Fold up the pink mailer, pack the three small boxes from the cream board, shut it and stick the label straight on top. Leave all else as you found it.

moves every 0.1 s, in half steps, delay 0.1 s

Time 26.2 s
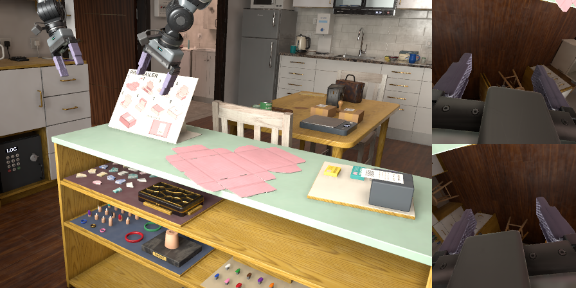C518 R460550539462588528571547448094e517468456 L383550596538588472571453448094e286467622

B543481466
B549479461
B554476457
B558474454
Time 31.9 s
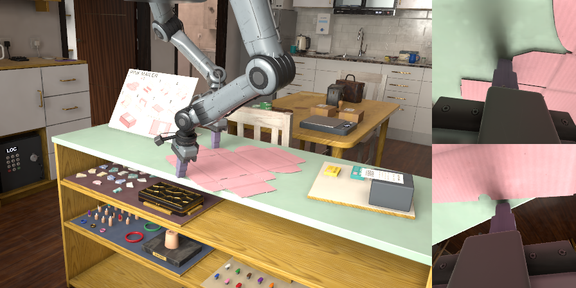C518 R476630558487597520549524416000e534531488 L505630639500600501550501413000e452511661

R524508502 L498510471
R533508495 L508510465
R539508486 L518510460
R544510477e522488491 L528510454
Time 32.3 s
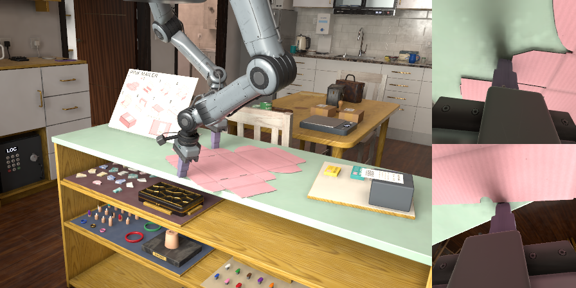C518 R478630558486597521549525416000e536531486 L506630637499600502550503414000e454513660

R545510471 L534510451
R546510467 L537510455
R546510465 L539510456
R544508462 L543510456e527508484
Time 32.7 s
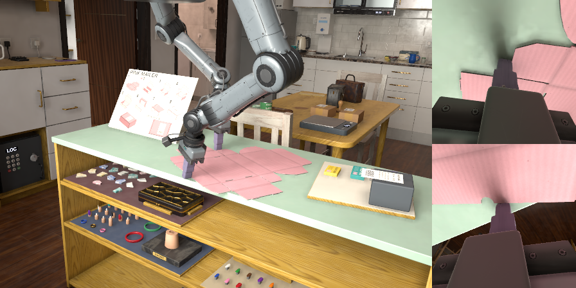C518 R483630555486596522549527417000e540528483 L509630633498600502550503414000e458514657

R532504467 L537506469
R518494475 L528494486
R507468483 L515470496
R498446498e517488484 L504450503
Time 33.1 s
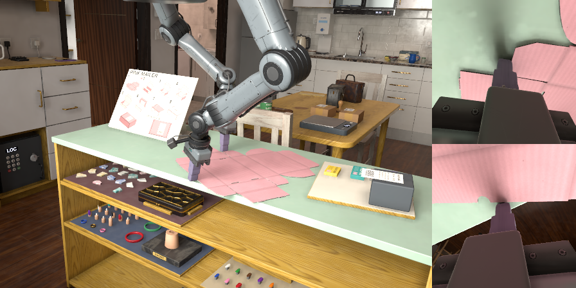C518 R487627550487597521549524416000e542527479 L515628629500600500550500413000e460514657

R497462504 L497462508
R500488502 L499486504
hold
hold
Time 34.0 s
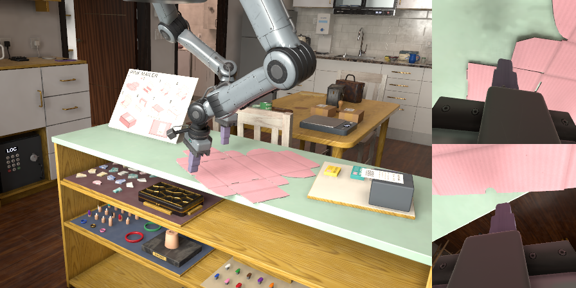C518 R488622551492597522549523416000e544526480 L517621631500600500550500413000e462511659

R561504524505504466540e518494537 L584472531500504500500
R559506521505506466540e521492550 L578488533
R557504523507506467540 L576514532500502500500
R557504521507506469540 L567538527
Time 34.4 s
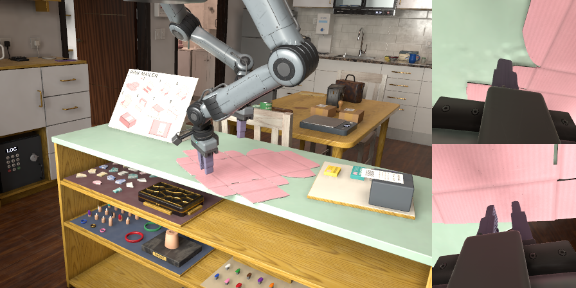C518 R502623557517595526550515415039e548524489 L535618638500600500548500412000e476510654

R554504519507504471539 L551556520
R552504518507504471500 L536558516
R553504521505506468500 L519534509
R557504523505506466500
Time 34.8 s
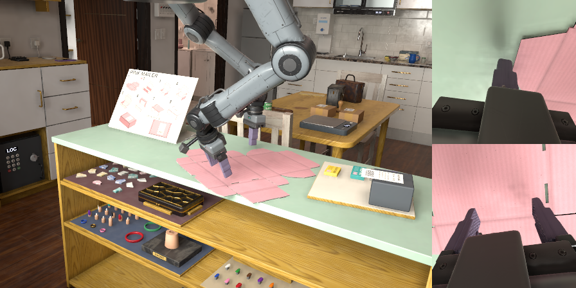C518 R514624561539587530550507414085e549523502 L546628642500600500548500412000e488512641

R555502525507504467500
R550506520506504473500
R529518511502504484500
R506526501
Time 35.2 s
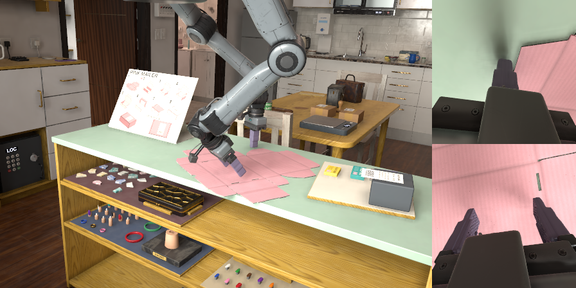C518 R525625566558575532548501412085e545523512 L546629643500600500548500412000e488512642

R498522498e487506504
R498516500
R498520500
R498524500
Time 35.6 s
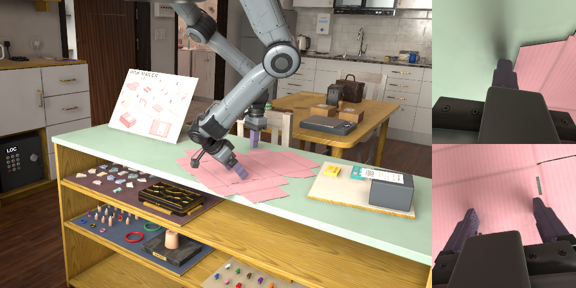C518 R525627566560574531547500412085e544524513 L546629642500600500548500412000e488511641

L498500502
hold
hold
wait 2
L493498503
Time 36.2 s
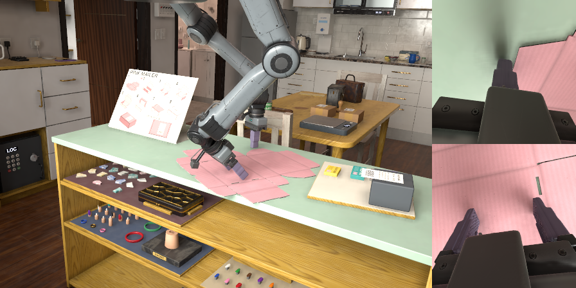C518 R525627566560573532547500412085e543524513 L546629642500600500548500412000e488512641

hold
L493498503
hold
hold
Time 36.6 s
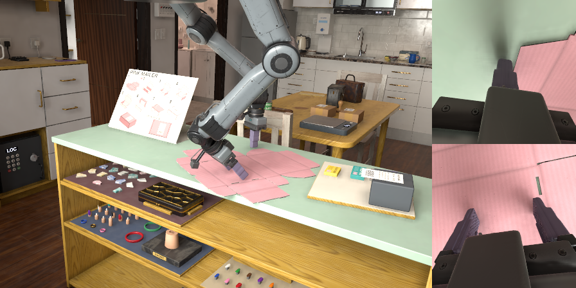C518 R525627566560573532547500412085e543524513 L546628643500600500548500412000e487512642

hold
L498508500
L500514498
L503510492
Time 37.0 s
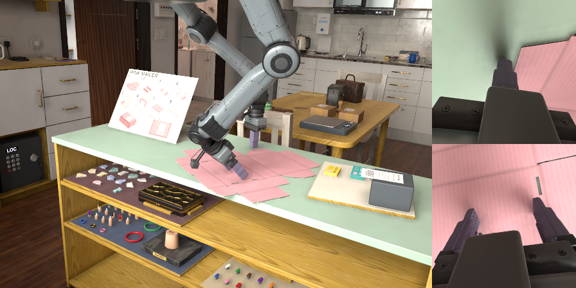C518 R525627566560573532547500412085e543524513 L546630642500600500548500412000e489512640

L504502488
L504500486
L504500486
L504492488
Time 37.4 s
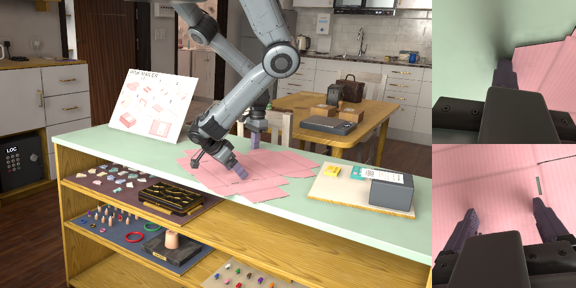C518 R525627566560573532547500412085e544524513 L547630641500600501548501412000e490512638

L504482488496502497500
L506476485483502491500
R498526500499498504500 L507474483472500485500e469490546
L508472477466500483500e465492545
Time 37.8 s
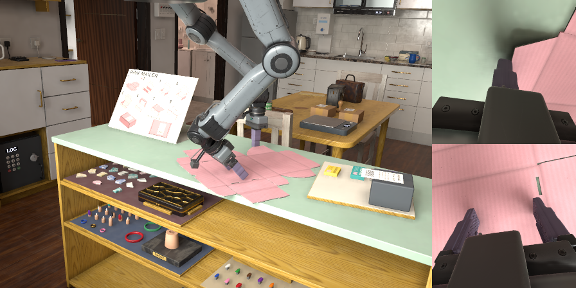C518 R525627566560573531546500411085e543524513 L548626640505600491547490413000e485511645

L511472471464502482500
L513476468464502482500
L511480469467500481500
L496492501482498475500
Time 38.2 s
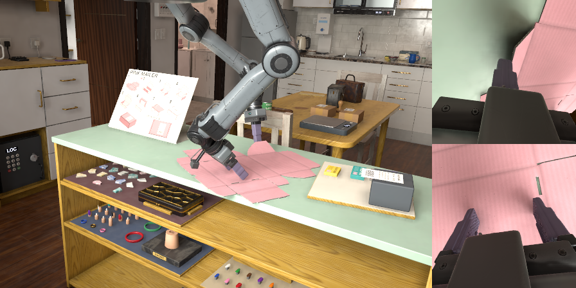C518 R525627566561573531546500411085e543524513 L550620636518593468544463418000e478511651

L476508535498496473500
L471534546503496482500
L481552531
L498540500
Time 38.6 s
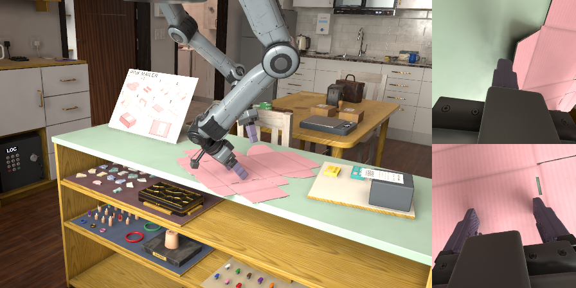C518 R525627566561573531546500411085e543524513 L546627643530590468540457419000e471514653

L507514481
L510494473
L513482468500500498500
L518474462496498487500
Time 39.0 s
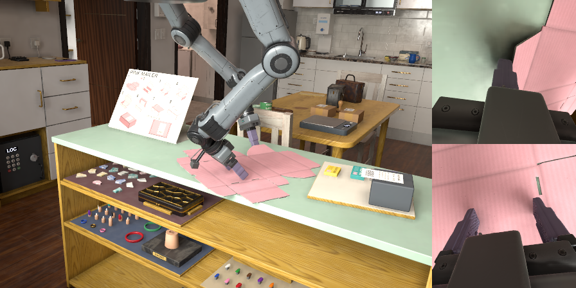C518 R525627566561573531546500411085e543524513 L548627638531590468541458419000e471515651

L524472449488498474500
L516500460480500471500
L505526479476500474500
L502524486480502483500
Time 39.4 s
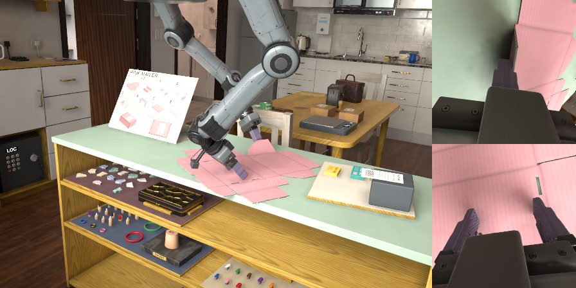C518 R525627566561573531546500411085e543524513 L552625632548578459532441426000e466518649

L501512482487502490500
L501496478493502495500
L499480478
L492460476e460488534
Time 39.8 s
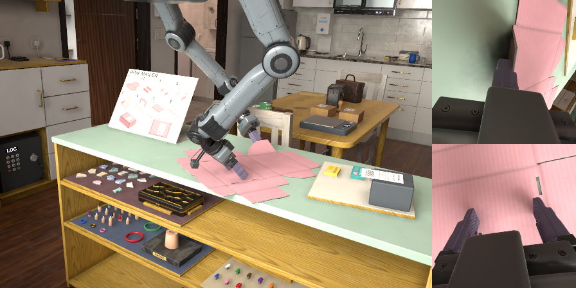C518 R525627566561573531546500411085e543524513 L552624631551573454529435429000e465519649

L481444477
L469438477497502504500
L459434475495504505500
L446434469492508511500
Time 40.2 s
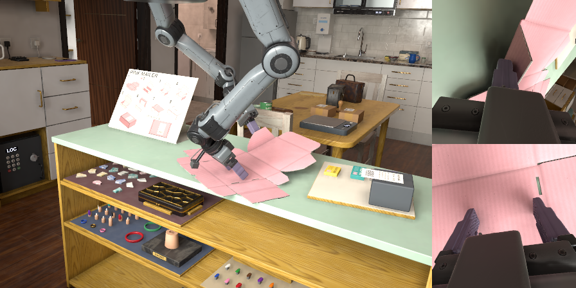C518 R525627566561573531546500411085e543524513 L547611626549573453529435430000e453514658

L435436465489510519500
L425446460488510522500
L418458457489510520500
L412474454490506515500
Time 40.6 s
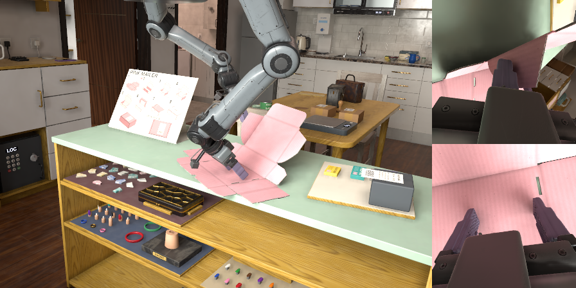C518 R525627566561573531546500411085e543524513 L532599618535576445534435432000e443508665

L408490453493504509500e445482514
L406508453
L410522453
L412540454
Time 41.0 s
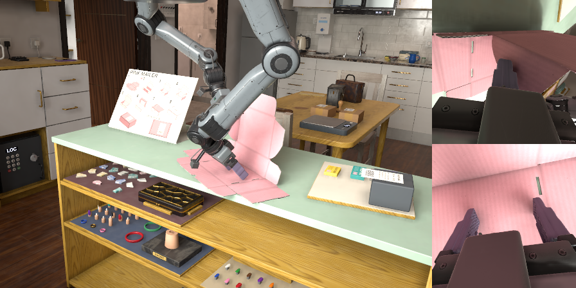C518 R525627566561573531546500411085e543524513 L513599608531575442536434433000e431506666

L427546464
L471520489
L516488513
L541472525
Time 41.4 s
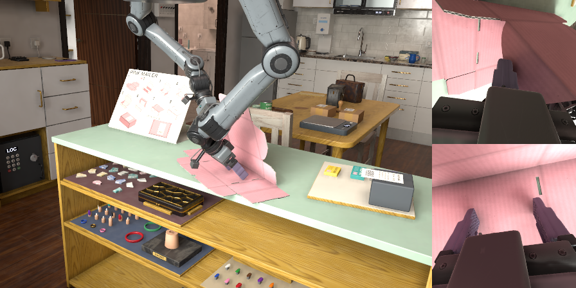C518 R525627566561573531546500411085e543524513 L506603605531575442535434434000e427506665

L545472525
L556476531
L567482539
L574492542e562506502
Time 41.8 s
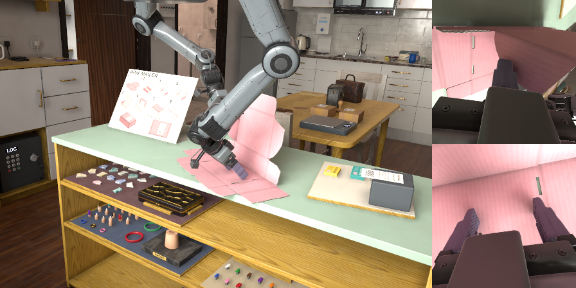C518 R525627566561573531546500411085e543524513 L519598612531575442535434434000e435506666

L576504542e569508497
L575518540e573514487
L571530537e578516480
L565542537
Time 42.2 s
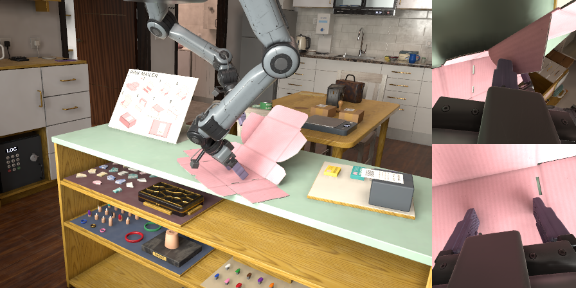C518 R525627566561573531546500411085e543524513 L536601621531575442535434434000e451509664

L555544537504500501500
L516512543513500506500
L476476551522500512500
L442476550523508508500
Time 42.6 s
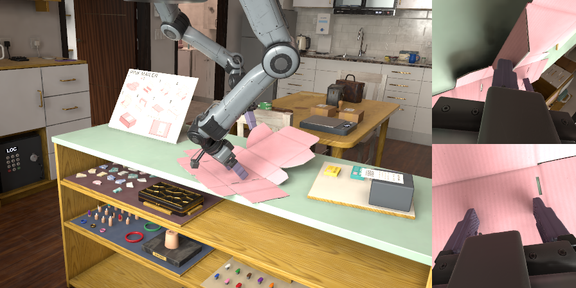C518 R525627566561573531546500411085e543524513 L541603630527581448538442428000e458507663

L423498537520518503500
L418528518516522502500
L429550503514522500500
L442568493514522500500
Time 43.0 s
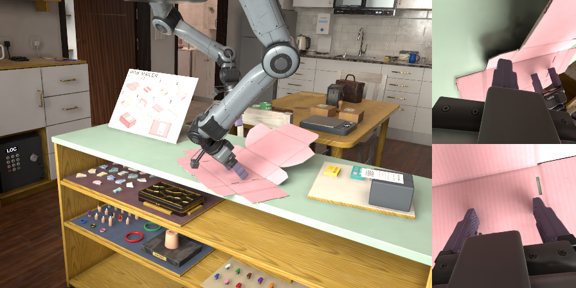C518 R525627566561573531546500411085e543524513 L525608635519588456527452416000e450505667

L459578491516522501500
L478584488516522501500e537526473
L489580490516522501500
L497550495
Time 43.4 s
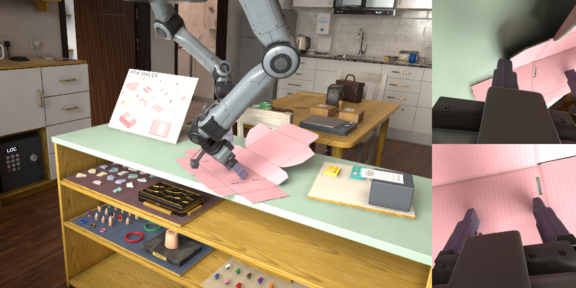C518 R525627566561573531546500411085e543524513 L520625633512592464512463408000e456510661

L496516497504504501500
hold
L498500502
hold
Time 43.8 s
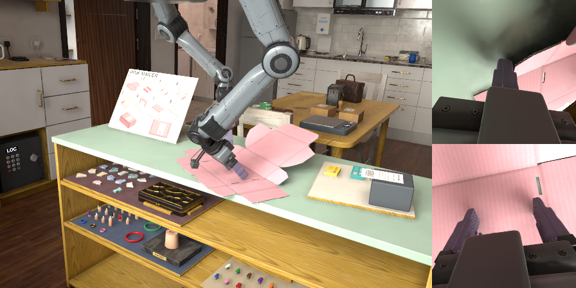C518 R525627566561573531546500411085e543524513 L520628632511593465510464407000e458511660

L501498504
L528488517498498500500
L556480529496496497500
L572480521489486492500
L569486501484478487500
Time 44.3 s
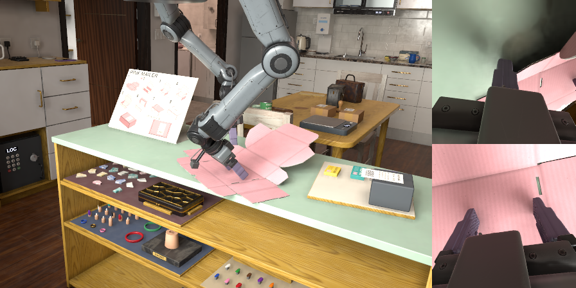C518 R525627566561573531546500411085e543524513 L529625636514592463512462408000e464511658

L563492486480474485500
L562492479480474485500
L555492472482476485500
L546494465482476485500
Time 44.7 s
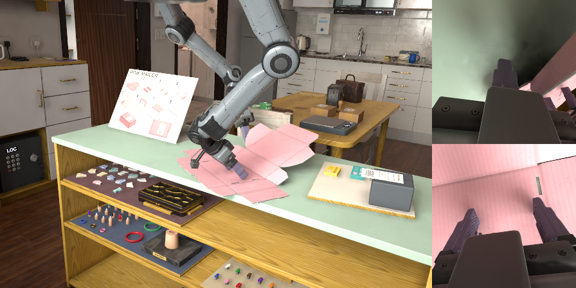C518 R525627566561573531546500411085e543524513 L544622633532583455523447419000e466515654

L535496459484478485500
L527490460486480488500
L505466470488490496500
L478440482493500507500
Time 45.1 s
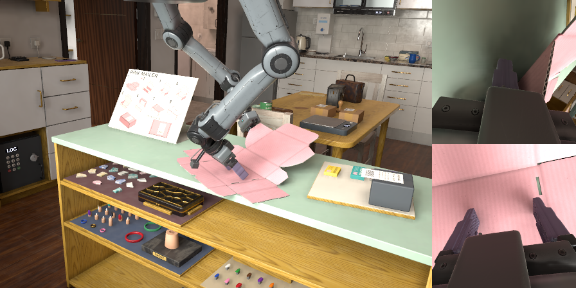C518 R525627566561573531546500411085e543524513 L551620624546574451530435430000e461518651

L462426484494504511500e454472545
L450428472492506513500e455470543
L441438466492508515500
L435448465492508515500
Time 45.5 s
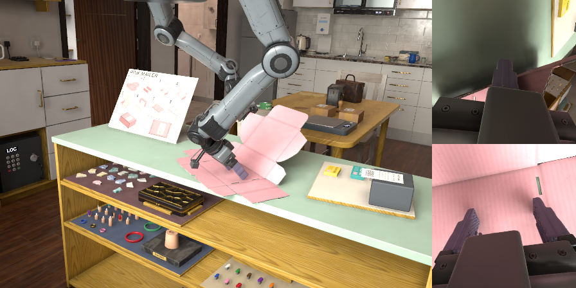C518 R525627566561573531546500411085e543524513 L543605619539575447533435432000e451512660

L431460463492506511500
L427470462495504507500
L425482462
L425492462
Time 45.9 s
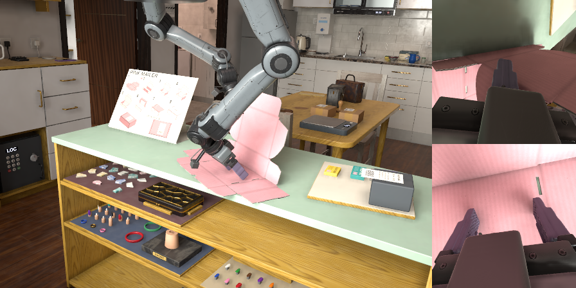C518 R525627566561573531546500411085e543524513 L528596611531575442535434433000e439509664

L425502462
L425512462
L429524464
L440528470e470498497
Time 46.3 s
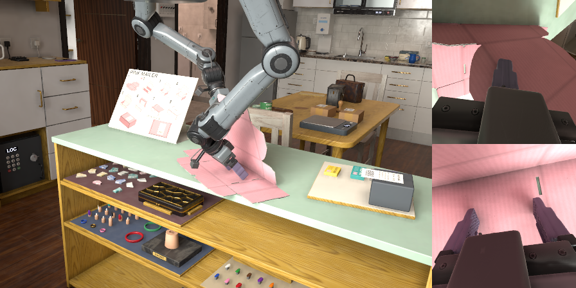C518 R525627566561573531546500411085e543524513 L513598603531575442535434433000e428508663

L488514500
L539496534
L569486551
L571484550
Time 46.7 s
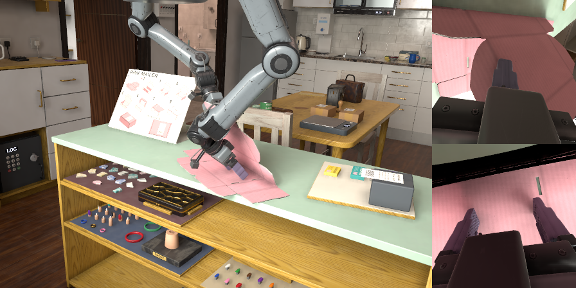C518 R525627566561573531546500411085e543524513 L514599605531575442535434434000e432508664

L569490551
L569502551
L567514549
L566526547
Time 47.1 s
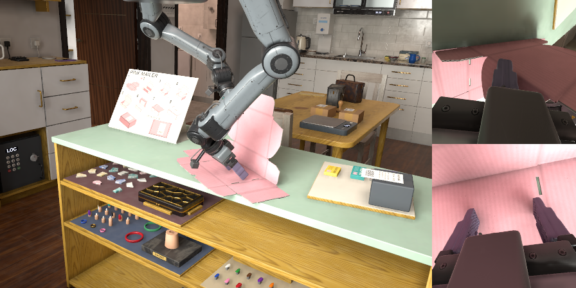C518 R525627566561573531546500411085e543524513 L530598616531575442535434434000e445510663

L562540542
L554542541504500503500
L517512547513500508500
L477480555522500512500e487468530
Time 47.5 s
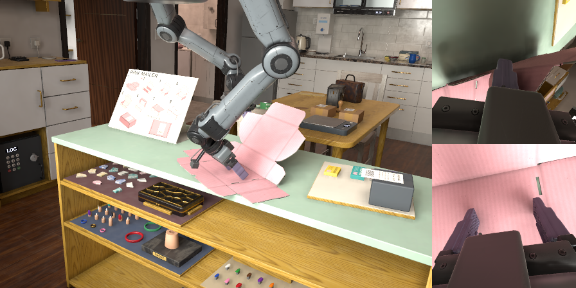C518 R525627566561573531546500411085e543524513 L543606625530576443536436433000e459511660

L441480552523508508500e462464538
L425498537520518503500
L422528518516522501500
L431550503516522501500
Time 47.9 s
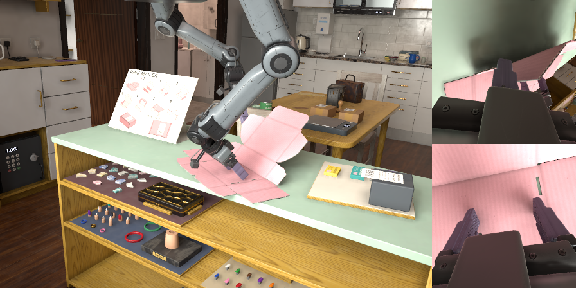C518 R525627566561573531546500411085e543524513 L531603635522586454532449420000e451505666

L442568493516522502500
L459578491514522500500
L476584488514522500500
L488580488514522500500
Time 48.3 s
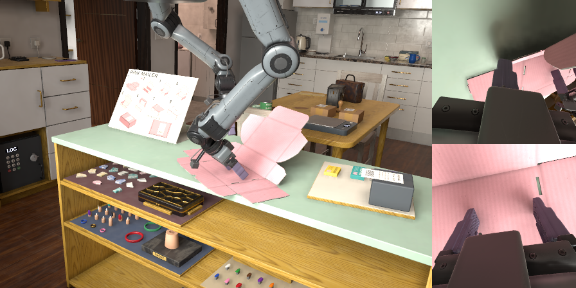C518 R525627566561573531546500411085e543524513 L520619634514591461518459411000e453510662

L497550493510514500500
hold
hold
hold
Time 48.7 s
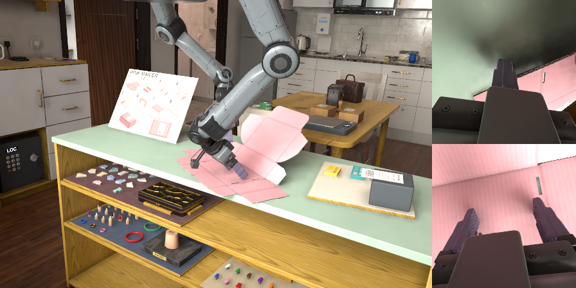C518 R525627566561573531546500411085e543524513 L520628632511593465510464407000e456513659

hold
hold
hold
L496502499
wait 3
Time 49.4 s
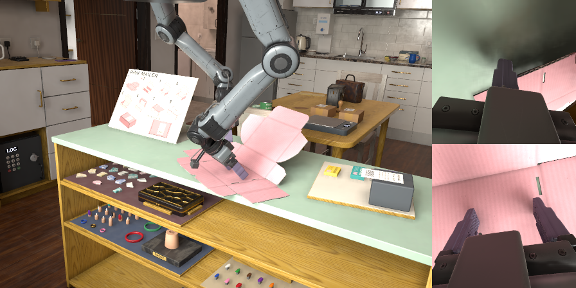C518 R525627566561573531546500411085e543524513 L520628632511593465510464407000e456513659

L490490486504504501500
L481478469506506501500
L472466457504506503500
L468458446e469486519
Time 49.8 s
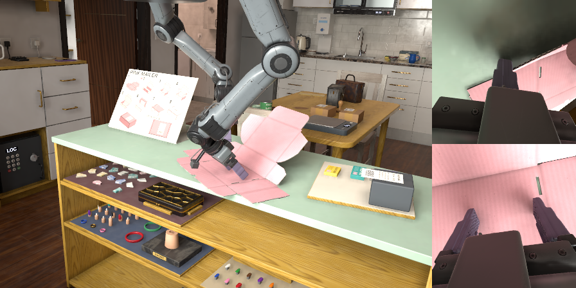C518 R525627566561573531546500411085e543524513 L516623628509594468508467406000e452511661

L479460430e478492513
L490470423498498500500
L500486433496490501500
L507500442493480503500
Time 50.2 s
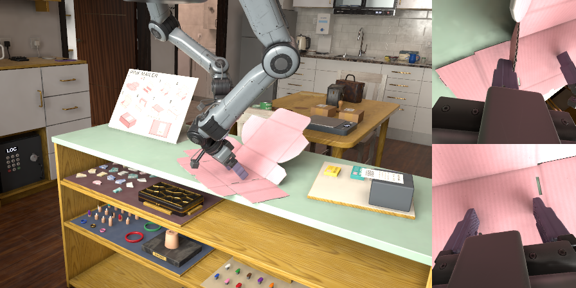C518 R525627566561573531546500411085e543524513 L514616613510594467510466407000e449512661

L514508452493476503500
L523514457493476503500
L530518464493476503500
R498526500497496506500 L533520469493476503500
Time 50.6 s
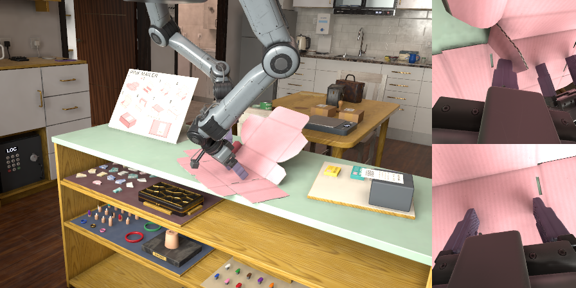C518 R525627566561573531546500411085e543524513 L520619603515592465528462412000e450517656

R498528500491498517500 L534522477493474503500
R498528500487500528500 L525522484495476503500
R498528502485500532500 L481510481504486503500
R498528502485500532500 L437498474509496506500e465498507
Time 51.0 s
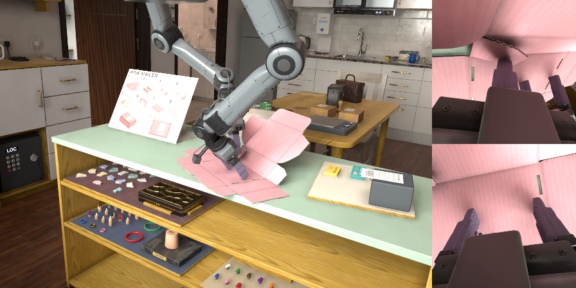C518 R526628566549584525546499411085e547524503 L524623598518592466543461418000e451521651

R498528502485500532500 L410494478511500508500e455492513
R498528502485500534500 L412492490513500506500e451490517
R497528504485500534500 L408492506513500506500
R499528504485500532500 L412490521511500506500
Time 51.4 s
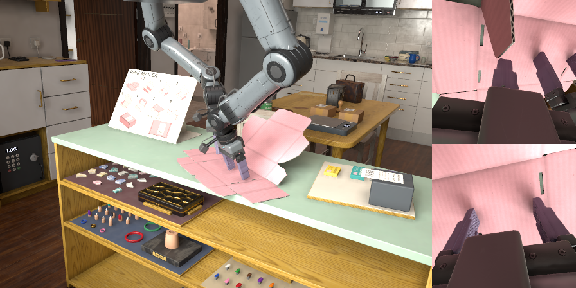C518 R526629566527595513546499411085e543528490 L505621595514596474545471415000e441519654

R499528504485500530500 L412492531511502506500
R500526502488500526500e477512521 L414498533513502506500
R498524502494500515500 L418504534513500508500
R498524502499500504500 L419506536511500508500
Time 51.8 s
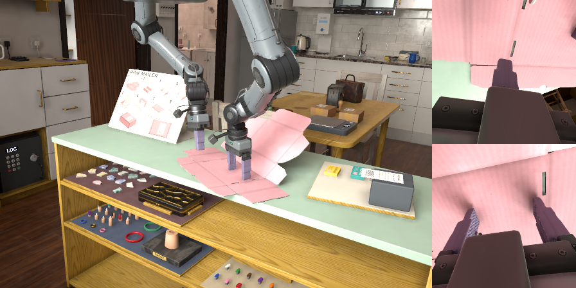C518 R526629566507600503546500411085e537530491 L487620602509598483545481413000e430513659

L417510538511500506500
L423514537513500506500
L452530523519500509500
L485544508520500511500e526532476
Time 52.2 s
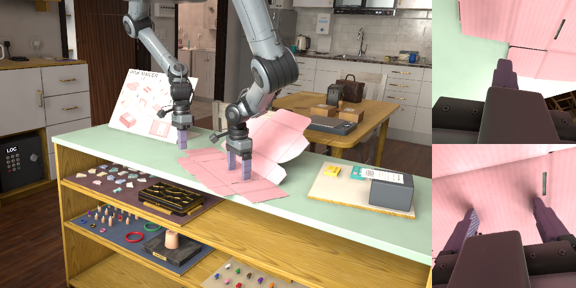C518 R526630566507600503546500411085e537530491 L472624608503600494546493412000e423511660

L500532500513500508500
L501510504506500503500
hold
hold
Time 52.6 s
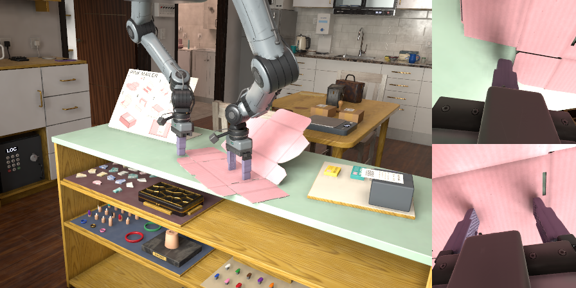C518 R526630566507600503546500411085e537530491 L472628608500600500546500411000e427514657

hold
hold
L497500504
L497500506
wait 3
L500510502
